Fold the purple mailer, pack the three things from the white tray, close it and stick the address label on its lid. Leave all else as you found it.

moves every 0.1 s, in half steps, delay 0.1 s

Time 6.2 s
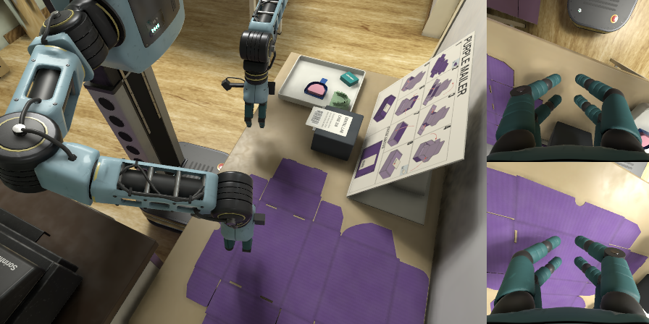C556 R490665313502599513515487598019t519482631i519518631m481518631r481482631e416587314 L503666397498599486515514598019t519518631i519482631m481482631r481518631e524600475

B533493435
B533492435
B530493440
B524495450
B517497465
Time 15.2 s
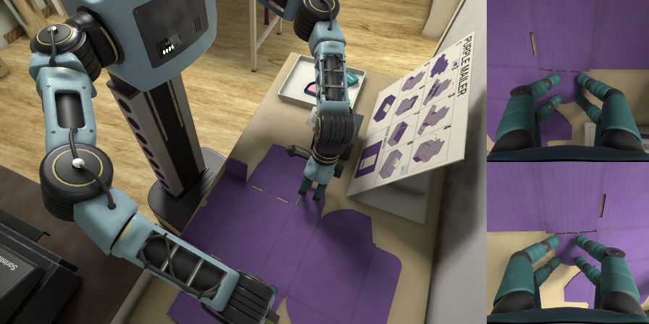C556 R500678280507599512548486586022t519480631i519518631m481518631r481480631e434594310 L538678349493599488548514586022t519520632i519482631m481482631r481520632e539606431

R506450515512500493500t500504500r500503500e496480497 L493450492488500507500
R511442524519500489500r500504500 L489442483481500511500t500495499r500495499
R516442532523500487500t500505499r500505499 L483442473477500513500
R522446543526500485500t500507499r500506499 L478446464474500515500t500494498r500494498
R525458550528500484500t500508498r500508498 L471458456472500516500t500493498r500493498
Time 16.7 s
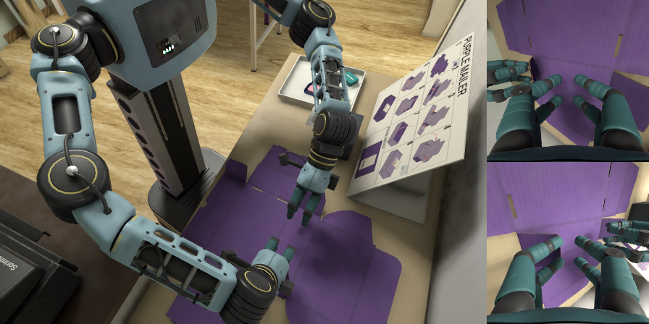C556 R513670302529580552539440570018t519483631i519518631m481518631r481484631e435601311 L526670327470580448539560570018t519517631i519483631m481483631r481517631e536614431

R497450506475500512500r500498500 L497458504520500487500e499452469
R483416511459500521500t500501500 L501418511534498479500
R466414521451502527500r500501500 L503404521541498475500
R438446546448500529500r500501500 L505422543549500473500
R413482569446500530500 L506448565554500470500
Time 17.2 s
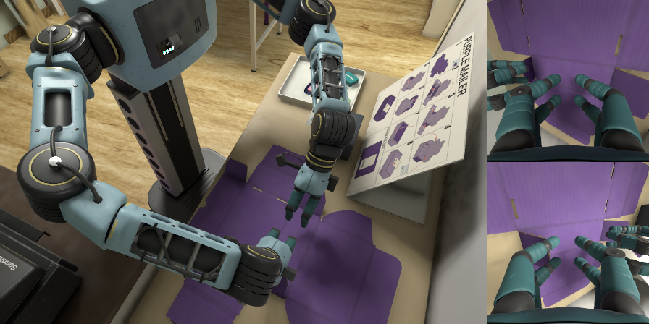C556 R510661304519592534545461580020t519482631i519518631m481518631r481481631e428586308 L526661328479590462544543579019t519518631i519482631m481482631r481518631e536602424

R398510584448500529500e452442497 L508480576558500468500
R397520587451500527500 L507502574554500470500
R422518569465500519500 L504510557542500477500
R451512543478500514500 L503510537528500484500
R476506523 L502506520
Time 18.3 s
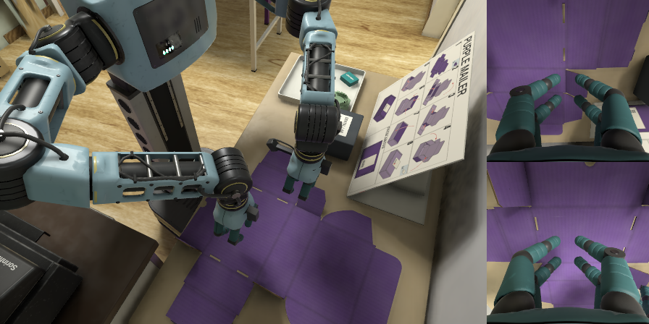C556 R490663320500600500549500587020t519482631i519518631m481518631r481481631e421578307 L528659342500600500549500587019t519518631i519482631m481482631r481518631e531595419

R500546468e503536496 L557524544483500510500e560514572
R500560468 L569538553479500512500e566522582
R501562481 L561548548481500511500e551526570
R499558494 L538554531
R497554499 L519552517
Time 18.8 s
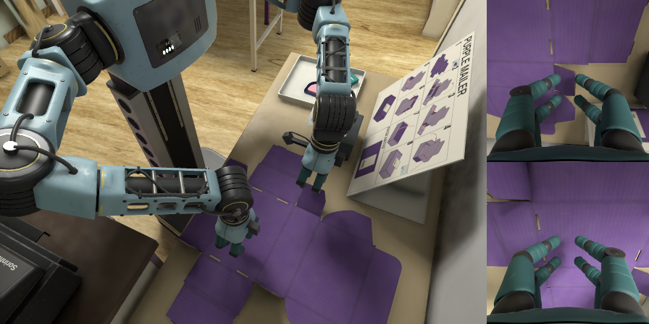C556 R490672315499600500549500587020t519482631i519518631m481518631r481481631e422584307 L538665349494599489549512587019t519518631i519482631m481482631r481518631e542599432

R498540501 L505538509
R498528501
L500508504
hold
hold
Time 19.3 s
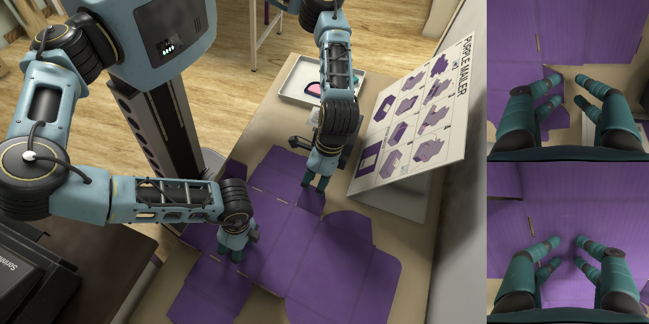C556 R490679314500600500549500587020t519482631i519518631m481518631r481481631e424586307 L539671350493599488549514586019t519518631i519482631m481482631r481518631e542602432

Rr500501500
Ri500501500m500501500
hold
Rt500500499r500501499 L496504493
L488512479
Ri500501500m500501500 L483512469
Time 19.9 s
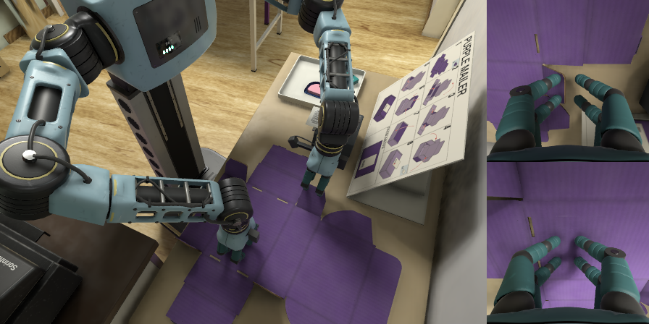C556 R490679315500600500549500587019t519482631i519518631m481518631r481482631e424586307 L539672350493599488549514586019t519518631i519482631m481482631r481518631e541602431

L478506464
L478490464
L477474463498500501500
Rm500502500 L474466457
Rt500500501r500500501 L471466452495500503500
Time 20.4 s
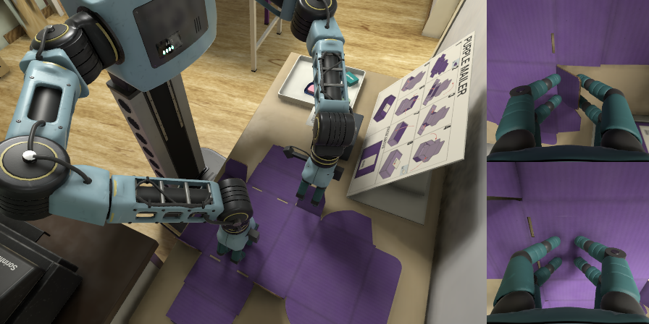C556 R490679315500600500549500587019t519482630i519517631m481517631r481482630e424586307 L535671342493599488548514586019t519518631i519482631m481482631r481518631e535602423

Ri500502501m500502501 L468474447486500508500
Rt500501500i500497500m500497500r500503500 L468484447474500515500
Rt500505498i500491497m500490497r500508497 L469498449462500521500
L471512452455500525500
Rt500503499i500496498m500495498r500504498 L475526459457500522500e507542521
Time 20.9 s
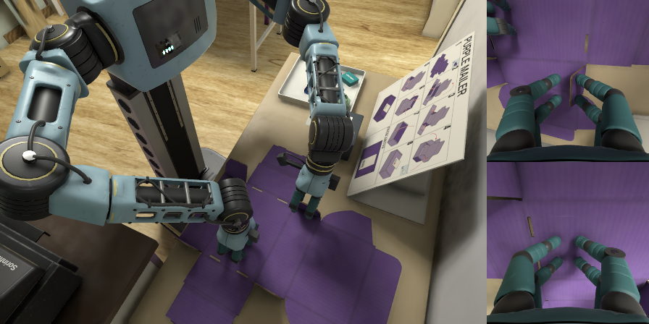C556 R490679315500600500549500587012t519485630i519513630m481514630r481487630e424587307 L529667331485595474547530583020t519518631i519482631m481482631r481519631e532605422

Rt500496502i500506502m500506502r500494502 L475538463466500517500e491540509
Rt500494503 L480542472476500511500t500500501
L485536481
Rt500495502 L494508494497500502500
Rt500495501 L500462504507500496500
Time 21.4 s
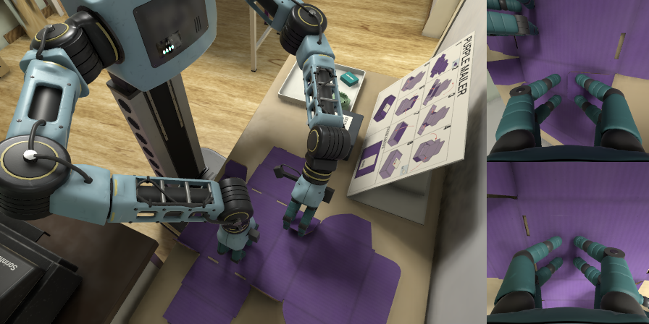C556 R490679315500600500549500587017t519484631i519517631m481517631r481483631e424586307 L524674324476587457543549576020t519518632i519482631m481482631r481518631e530611422

R498490501 L507420512514500492500
R498468501t500495501 L509396516517500490500t500499499
R499444503 L507406517516500491500
R499430503t500502499 L503436514t500500499
R499438503t500503499
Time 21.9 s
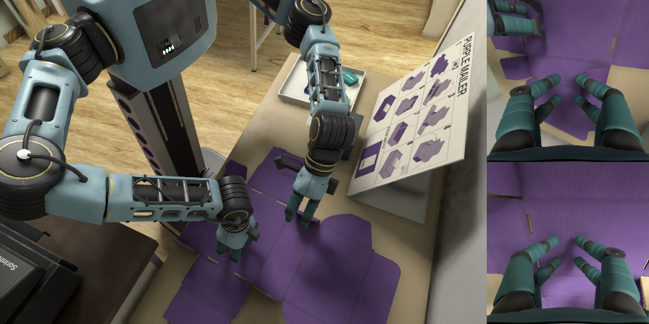C556 R490674314500600500549500587022t519479632i519517631m481517631r481483631e421584307 L526660326480591465545541579019t519517631i519482631m481482631r481518631e533602422

R499460503
hold
R499492503
hold
hold
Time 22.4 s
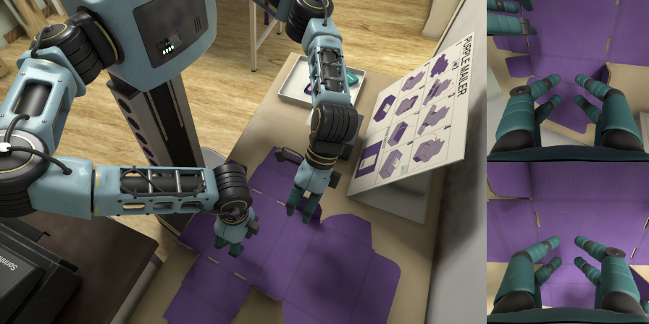C556 R490668314500600500549500587019t519482631i519517631m481518631r481483631e420582307 L526657326480592466545539580020t519518631i519482631m481482631r481518631e533601422

hold
R498490508500502500500 L501496527519500489500
R496482514 L502494549537502477500e485462476
R494480515 L502500565550502470500
R493482513500502500500 L503508567551502469500
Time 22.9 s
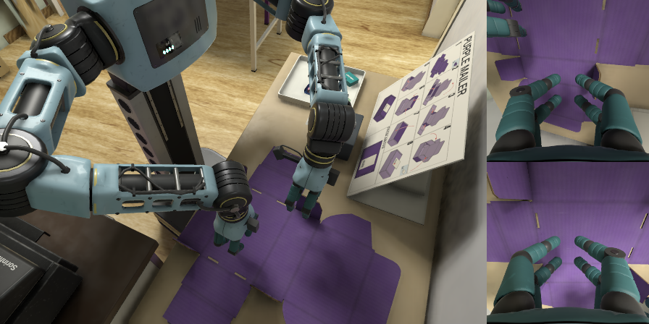C556 R490666316500600500549500587019t519482631i519517631m481518631r481483631e419582307 L526657332489597480549523584020t519518631i519482631m481482631r481518631e532597419

R493484513 L505510554541502475500
R496484514500502500500 L503508537528500484500
L503504521516500491500
hold
hold
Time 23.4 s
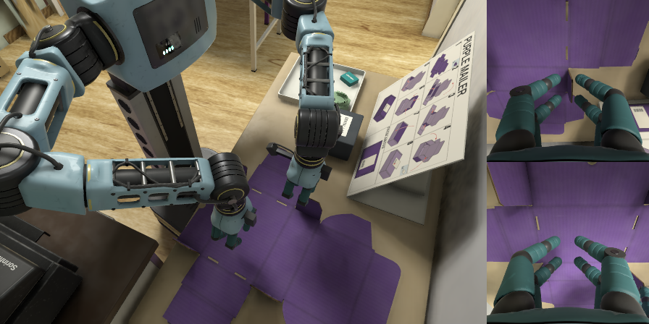C556 R489663317500600500550500586019t519482631i519517631m481518631r481483631e418581307 L527659339500600500550501586020t519518631i519482631m481482631r481518631e528595416

L497498504
hold
hold
R499498503
R499502503t500495500i500506500m500506500r500494500 Lt500505500i500495500m500495500r500505500
R499528503e512502500 L500500504
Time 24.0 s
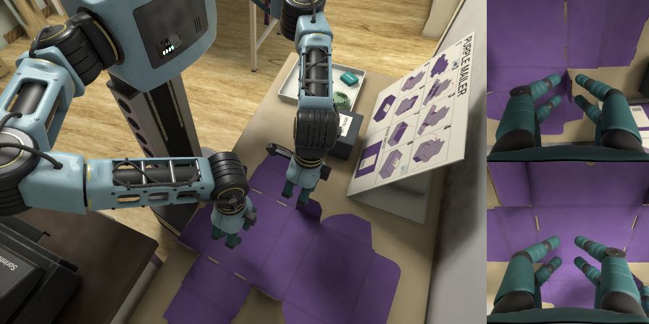C556 R489663318500600500550500586021t519481631i519518631m481518631r481482631e418581307 L527659339500600500550500586021t519519631i519481631m481481631r481519631e528595416

R499558503 L500502504
R499578503m500502500r500498500 L499510503
R499580503 L499520503m500499500
R499564503 L499532503
R499544503 L499540503
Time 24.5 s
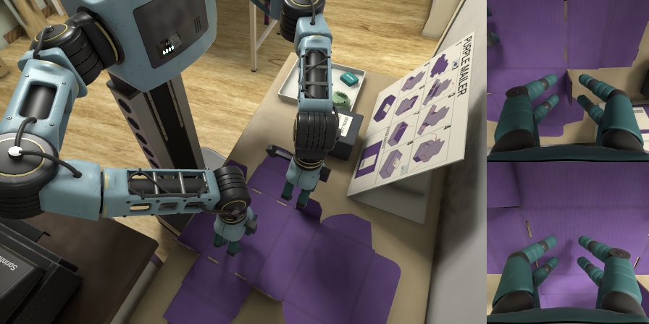C556 R489676317500600500550500586030t519477631i519523631m481523631r481477631e422585307 L527662339500600500550500586029t519523631i519477631m481477631r481523631e527596415

R499528503 L500540504
R499518503 L500532504
L497520504
hold
hold
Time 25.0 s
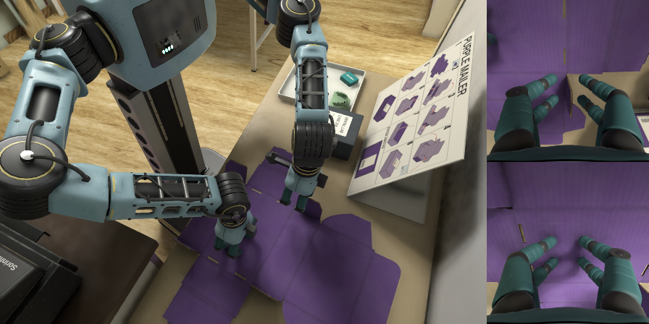C556 R489679318500600500550500586030t519476631i519523631m481523631r481477631e423587307 L527668340500600500550500586030t519523631i519477631m481477631r481523631e526599415

Rt500501500
hold
Ri500500501
hold
Rt500501501m500501501
L503498501
Rr500500501
hold
R498512501t500501500
hold
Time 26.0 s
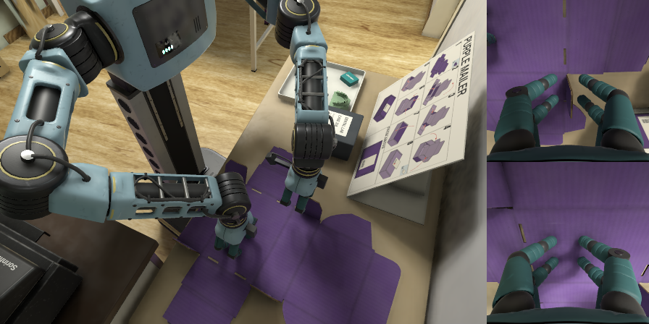C556 R489679318500600500550500587030t519477631i519523631m481523631r481477631e423587307 L527668339500600500550500586030t519523631i519477631m481477631r481523631e526599415

hold
Lt500517500i500487500m500509500r500491500
Lm500516495r500484495
Rr500500499 Lt500514500i500487500m500516495r500484495
Li500491500m500516494r500484494
Li500494500m500515493r500485493
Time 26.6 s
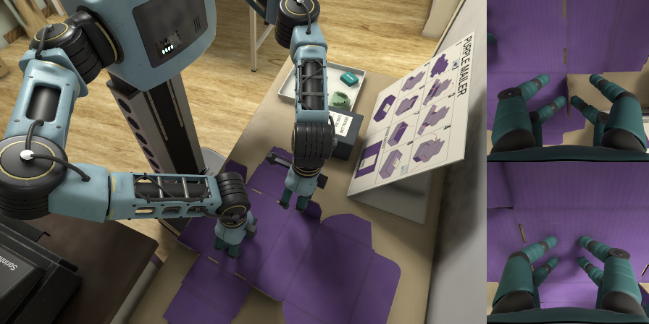C556 R489679318500600500550500587030t519477631i519523631m481523631r481477631e423587307 L527668339500600500550500586059t519540631i519464631m481492627r481508627e526600415

Lm500514492r500486492
Rr500500501 Lm500514492r500486492
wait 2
L496504505
Rt500502500 L489506509
Rm500502500 L475504516
L462500521
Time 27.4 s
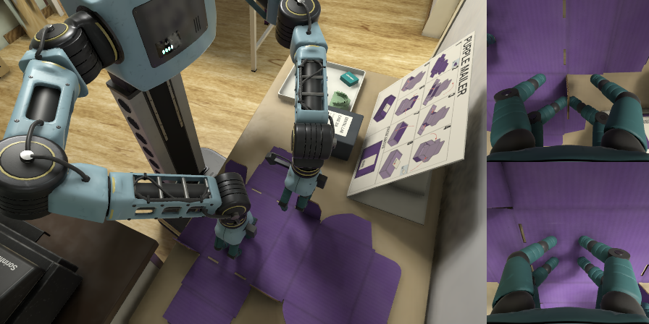C556 R489679318500600500550500587030t519477631i519523631m481523631r481477631e423587307 L527668340500600500550500586063t519540631i519460631m481494626r481507627e527599416

L451504527
L445510528e518500515
L445518528
Rm500501501 L447526527
Rr500499500 L450536525
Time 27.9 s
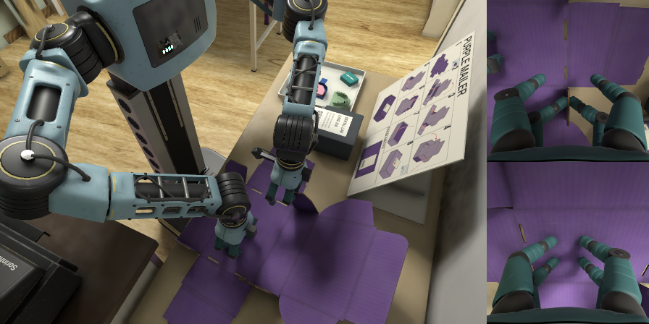C556 R489679318500600500550500586030t519477631i519523631m481524631r481477631e423587307 L518668344501600499550500586063t519540631i519460631m481494626r481508626e531599419

L456544524
L465552519
R499504503 L475556516
R499466503 L483556511
R497422502e477462499 L494552506
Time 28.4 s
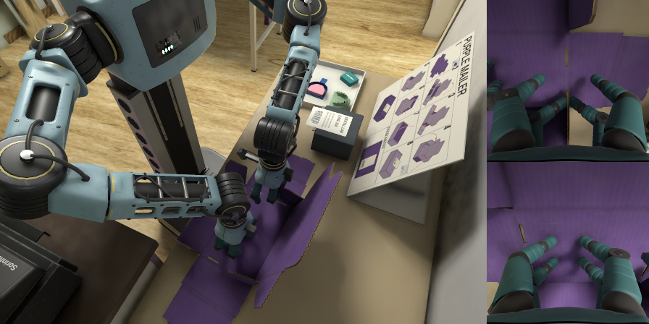C556 R489679318500600500550500586029t519477631i519523631m481524631r481477631e423587307 L510676348501600500550500586063t519540631i519460631m481494626r481508626e530604420

R488382500t500499500m500499500 L497538504
R470374500
R438406496 Li500499500
R406446491 Li500499500
R382480490 Lt500501501
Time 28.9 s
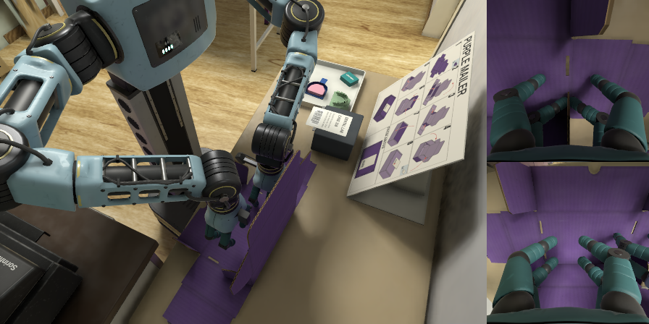C556 R483659317501600500550500586030t519477631i519523632m481523632r481476631e409580307 L510679348501600499550500586063t519540631i519460631m481494625r481508626e530605419

R375498489 Li500498501
R383516492 Lt500501502
R402530493
R434548496
R464556497 Lt500500499i500499500
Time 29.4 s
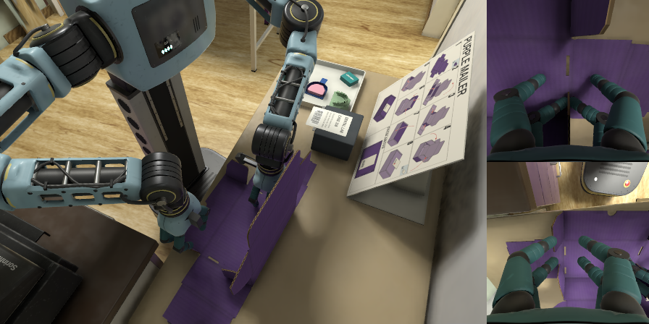C556 R460661315501600500550500586030t519477631i519523632m481523632r481476631e386587312 L510679348501600500550499586063t518540632i519460631m481494625r481508626e529605419

R486544499
R496526500 Lt500501498
Li500498500
Lt501501499
Lt501500501i500498501
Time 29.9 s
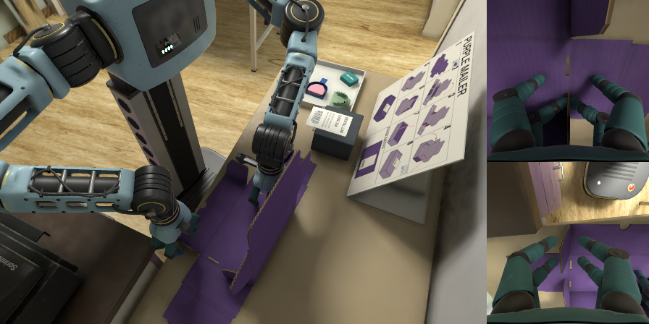C556 R457668315500600500550500586030t519477631i519523632m481523632r481476631e385588312 L510679348500600499550501586063t518540630i519460631m481495625r481508626e530605420

hold
hold
Lt499499502i500499501
R504500500
R504502500 Lt498499502
Li500498501
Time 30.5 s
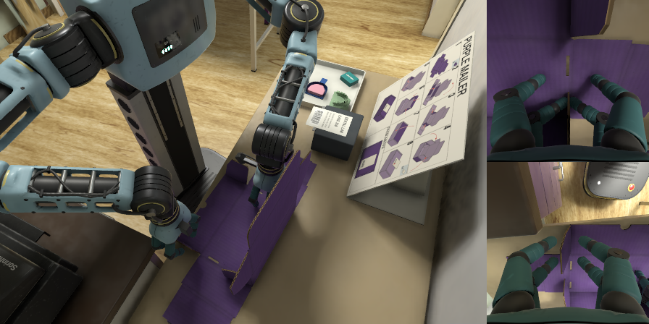C556 R457668315500600500550500586030t519477631i519523632m481523632r481476631e386588312 L510679348500600500550500587063t519540631i519460631m481494625r481508626e529605419

hold
hold
Rm500492500r500508500
Rm500484495r500516495
Rm500484495r500516495
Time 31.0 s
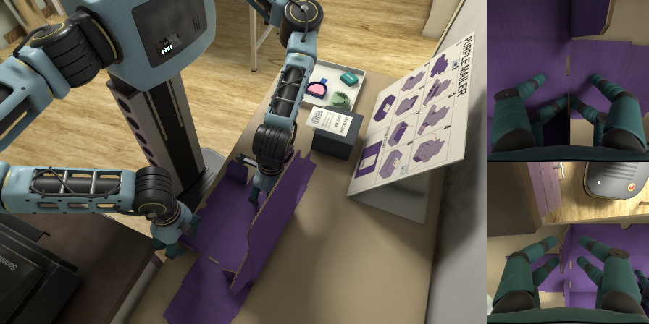C556 R457668314500600500550500586030t519477631i519523632m481517631r481482631e386588312 L510679348500600501550499587063t518540632i519460631m481494625r481508626e529605419

Rm500484494r500516494
Rm500485493r500515493
Rm500486492r500514492
Rm500486492r500514492
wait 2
R505504497
R512508493
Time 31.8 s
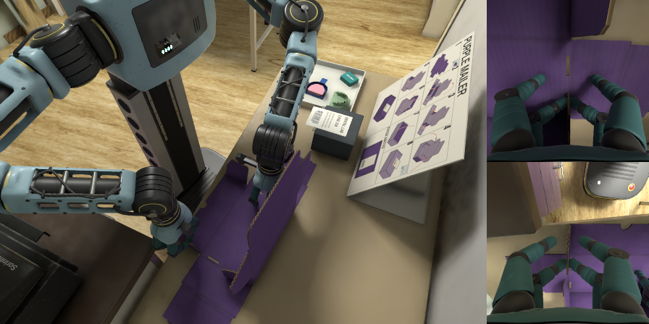C556 R458668314500600500550500586030t519477631i519523632m481507627r481493627e386588312 L510679348500600501550499587063t518540632i519460631m481494625r481508626e529605419

R526508485
R538506479
R548508476
R552512474
R554520474
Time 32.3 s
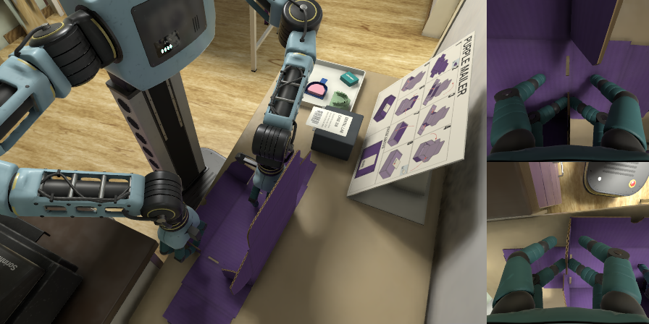C556 R464668311500600500550500586030t519477631i519523632m481506626r481492626e393586309 L510679348500600501550499587063t518540632i519460632m481494625r481508626e529605419

R551528476
R547538478
R540546482
R531552485
R524554489 L500522504
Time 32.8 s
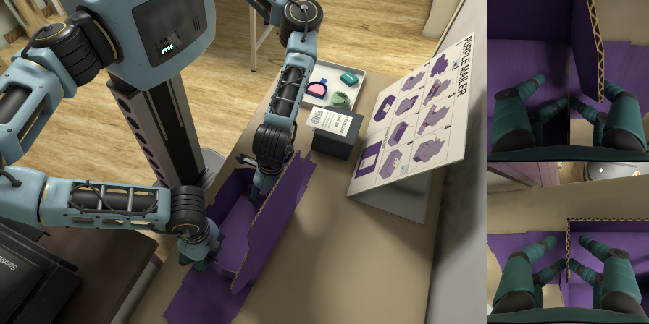C556 R473674307500600500550500586030t519477631i519523632m481506626r481492626e404586307 L510679348500600501550499587063t518540632i519460632m481494625r481508626e529605419

R512546493 L500506504
R505532497 L500490504
R500520500 L500486504t501501498i500500499
hold
hold
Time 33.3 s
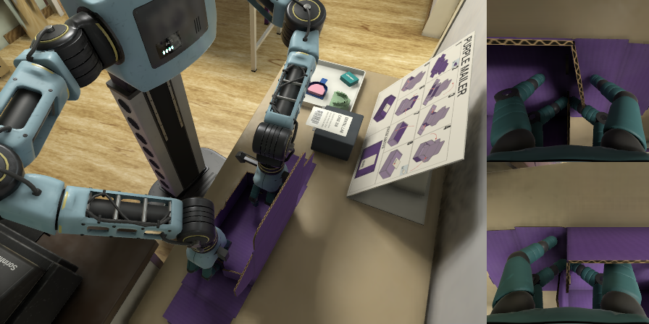C556 R475679306500600500550500586030t519477631i519523631m481506626r481492626e407588306 L510677349500600500550500586064t518540631i519460631m481494626r481508626e530604420

hold
Lt500500501
hold
Lt500482501i500513501
Lt500482501i500511501
Lt500479499i500516498
